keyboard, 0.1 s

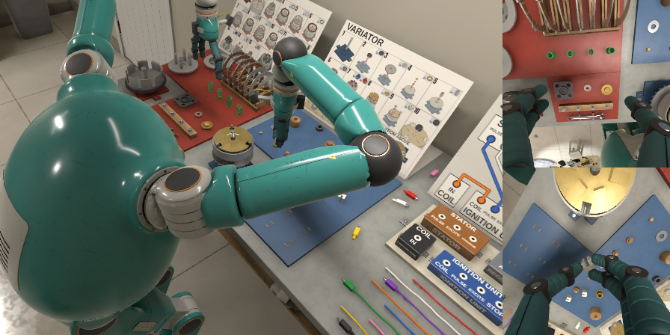R 97 654 755, 0 100 0, 11 0 99, 9, tips 0 -13 145, 12 15 147, -12 10 145. L -102 614 1033, -1 100 0, 52 0 -85, 110, tips 0 64 145, 12 -63 147, -12 -63 147. Base. Camera 1644, 3 71 70, 100 -4 0

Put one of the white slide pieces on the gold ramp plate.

R> a26 r6 w1 q3 x9
